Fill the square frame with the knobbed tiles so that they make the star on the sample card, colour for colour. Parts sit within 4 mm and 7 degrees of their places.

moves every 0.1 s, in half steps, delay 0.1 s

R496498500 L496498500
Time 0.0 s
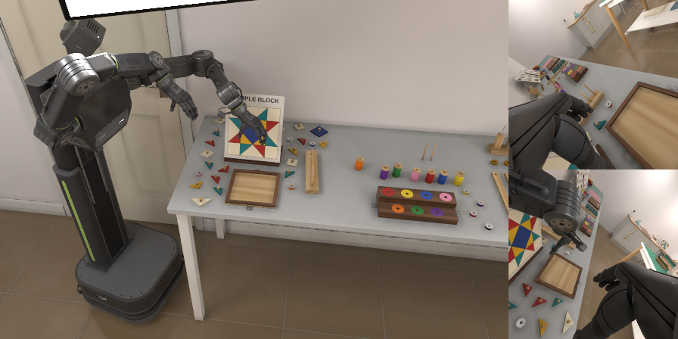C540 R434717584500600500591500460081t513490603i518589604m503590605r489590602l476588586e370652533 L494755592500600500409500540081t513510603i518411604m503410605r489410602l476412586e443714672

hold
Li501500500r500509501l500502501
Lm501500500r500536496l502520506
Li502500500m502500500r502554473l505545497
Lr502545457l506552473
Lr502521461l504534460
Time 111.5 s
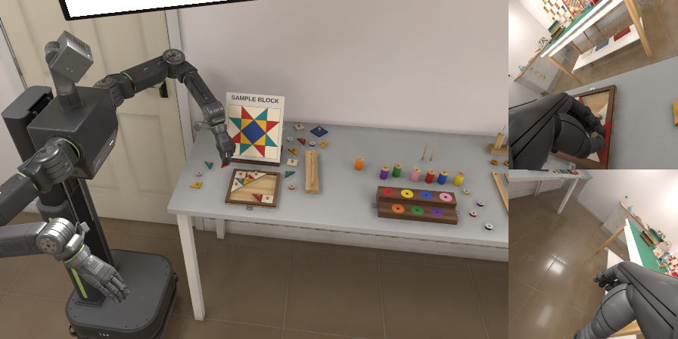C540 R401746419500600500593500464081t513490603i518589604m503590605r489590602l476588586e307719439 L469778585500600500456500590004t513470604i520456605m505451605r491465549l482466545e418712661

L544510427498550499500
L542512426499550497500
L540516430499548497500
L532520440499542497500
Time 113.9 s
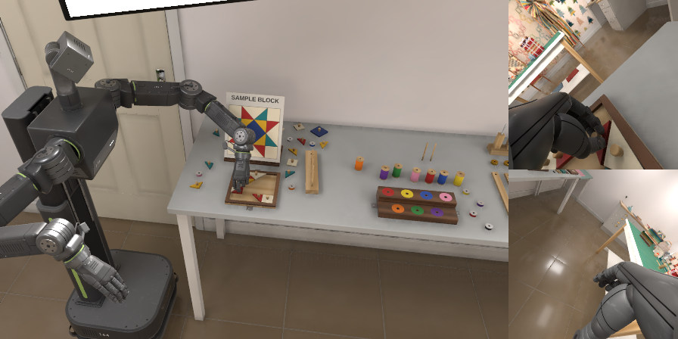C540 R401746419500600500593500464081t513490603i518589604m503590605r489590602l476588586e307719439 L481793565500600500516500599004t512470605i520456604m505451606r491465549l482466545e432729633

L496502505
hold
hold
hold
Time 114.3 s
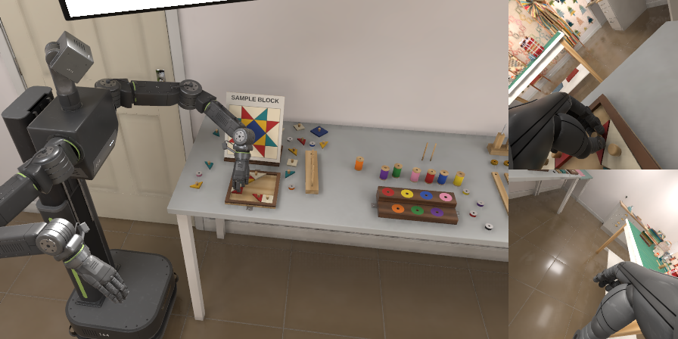C540 R401746419500600500593500464081t513490603i518589604m503590605r489590602l476588586e307719439 L480793566501600500516500599004t513470604i520456604m505451606r491465549l482466545e432729633

hold
hold
L499502504
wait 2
Lt499495498m500505498
Lt500498499m500502499
Lt500501500i500499500m500499500
L497500503t500502500i500498500m500499500
Lt500502500i500497500m500498500
Lt500503500i500497500m500498500
Lt500505500i500493500m500495500r500500501l500500501
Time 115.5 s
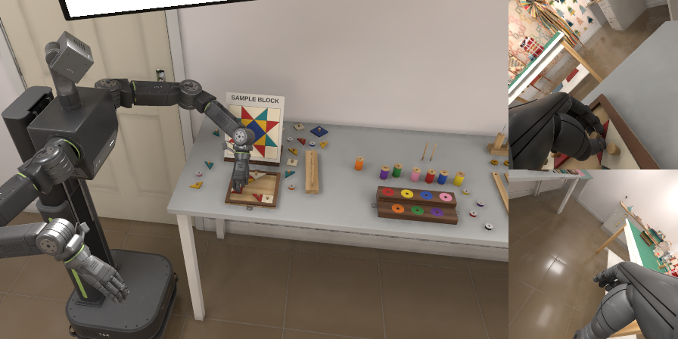C540 R401746419500600500593500464081t513490603i518589604m503590605r489590602l476588586e307719439 L480794566501600500516500599008t513472604i520454604m505449605r491465549l482466545e432729634

Li500494501m500495500r500500502l500501503
Li500495501m500497500r500500503
Lt500501500i500497501r500500503l501501503
Ll501501502
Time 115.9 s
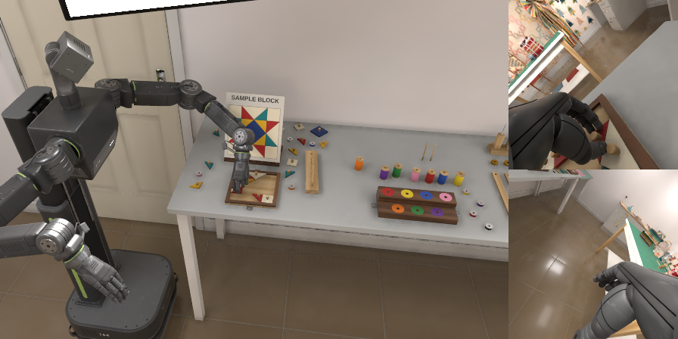C540 R401746419500600500593500464081t513490603i518589604m503590605r489590602l476588586e307719439 L480794566501600500516500599018t513476604i520447605m505445605r491465552l481467548e432729634

L499490504t500499500r500500502l501500501
L499480504m500501500l500500501
L498464506l500500501
L494452509500498500500r500500501l500500501
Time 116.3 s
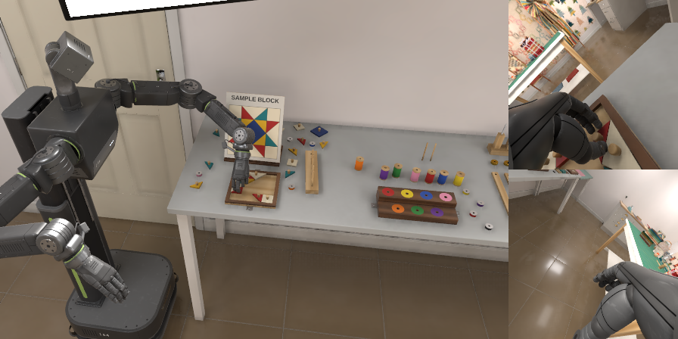C540 R401746419500600500593500464081t513490603i518589604m503590605r489590602l476588586e307719439 L480791566501600500516500599017t513475604i520446606m505445605r491465554l482467549e432728634

L483448521500494500500
L471448540500488500500
L455456566500480500500r500501501e465462589
L440464586497474501500e446462610
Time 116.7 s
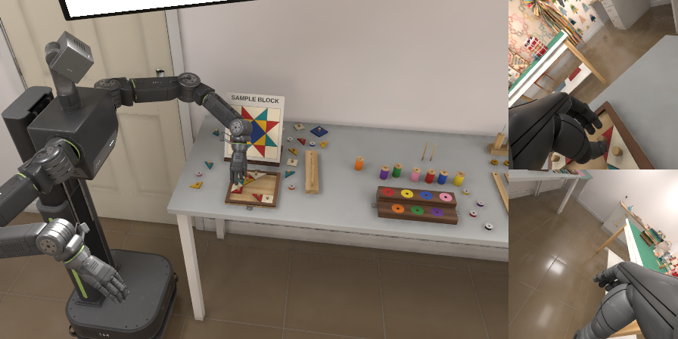C540 R401746419500600500593500464081t513490603i518589604m503590605r489590602l476588586e307719439 L477783571501600500510499599017t513475604i520446606m505446605r492465555l482467550e429722644

L429472603499470502500
L423476614499468502500
L421482619499466502500
L420488621499464502500
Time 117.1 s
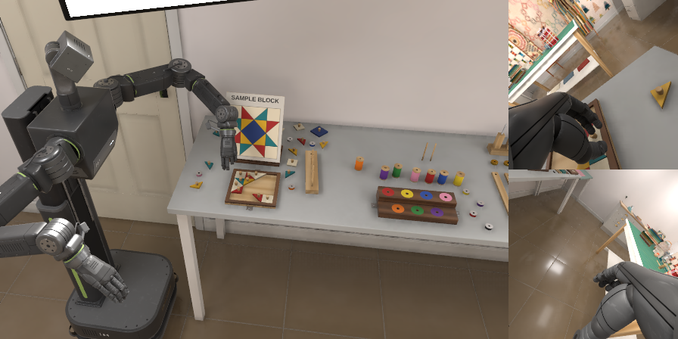C540 R401746419500600500593500464081t513490603i518589604m503590605r489590602l476588586e307719439 L466779588501600500492500600017t513475604i520446606m505446605r492466555l482467550e416717663

L423490624499464502500
L429494627499464502500
L436496630499464502500
L443500633499462502500
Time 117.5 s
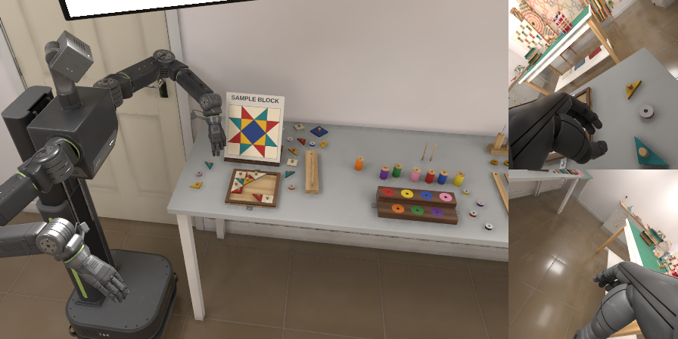C540 R401746419500600500593500464081t513490603i518589604m503590605r489590602l476588586e307719439 L454778608501600500472501596017t513475604i520446606m505446605r492466555l482467550e396716679

L453502636499462502500
L464504641501462503500
L478508642501464503500
L493510643501464503500e419500515
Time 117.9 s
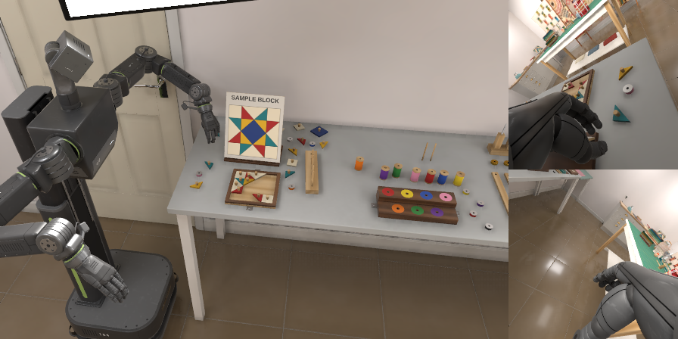C540 R401746419500600500593500464081t513490603i518589604m503590605r489590602l476588586e307719439 L448779633501600499451501587017t513475604i520446606m505446605r492466555l482467550e377716686

L504514643502464501500e436502509
L511514640500464500500e455506504
L516518629500468500500e471504503
L518520612500472500500
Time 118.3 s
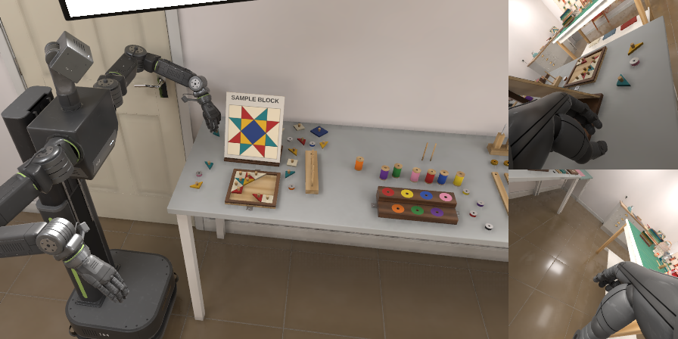C540 R401746419500600500593500464081t513490603i518589604m503590605r489590602l476588586e307719439 L450781652500600499436501577017t513475604i520446606m505446605r492466555l482467550e368716688

L516524590502478501500
L512526567502484501500
L507526543503490499500
L503522525503494499500
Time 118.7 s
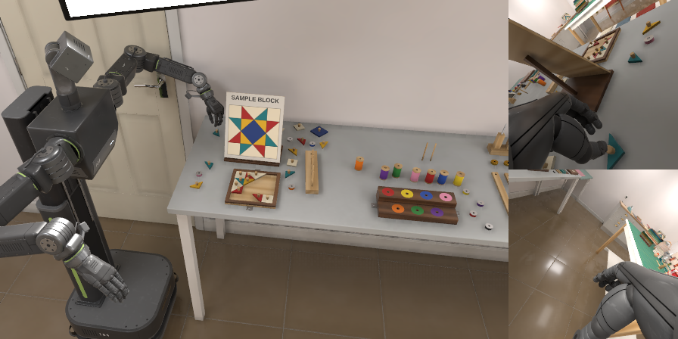C540 R401746419500600500593500464081t513490603i518589604m503590605r489590602l476588586e307719439 L452785665500600499429500570017t513475604i520446606m505446605r492466555l482467550e368716688

L500514511
hold
hold
hold
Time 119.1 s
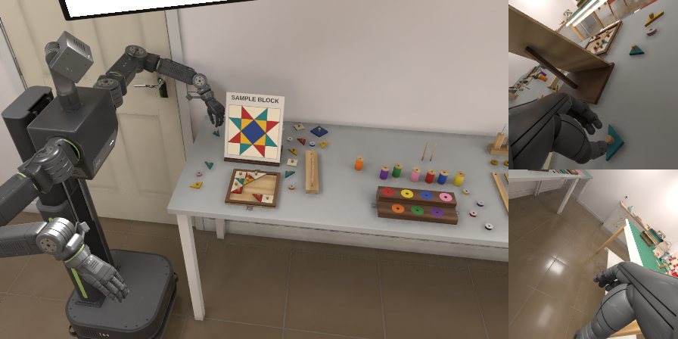C540 R401746419500600500593500464081t513490603i518589604m503590605r489590602l476588586e307719439 L453787666500600500428500569017t513475604i520446606m505446605r492466555l482467550e369716688

hold
hold
L499500497
L499498497
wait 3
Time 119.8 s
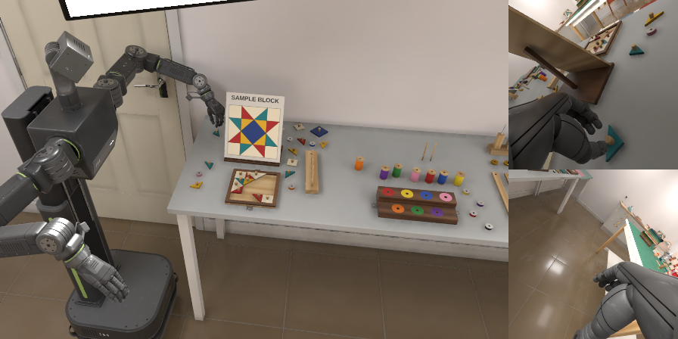C540 R401746419500600500593500464081t513490603i518589604m503590605r489590602l476588586e307719439 L453787666500600500428500569017t513475604i520446606m505446605r492466555l482467550e369716688

L501510498
L503522499
L503536497
L503544499
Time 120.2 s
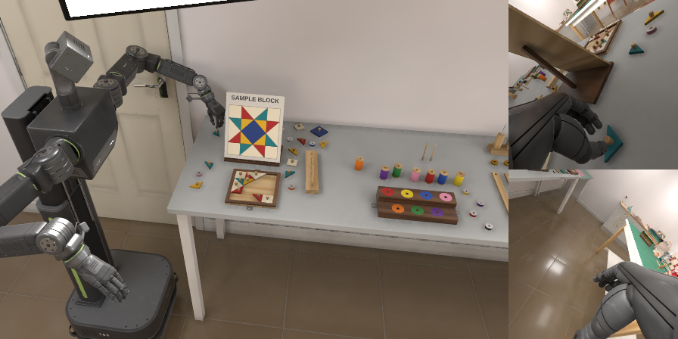C540 R401746419500600500593500464081t513490603i518589604m503590605r489590602l476588586e307719439 L453789666500600500428500569017t513475604i520446606m505446605r492466555l482467550e370717687

L498540499
L498530499498500499500
L497518501
hold
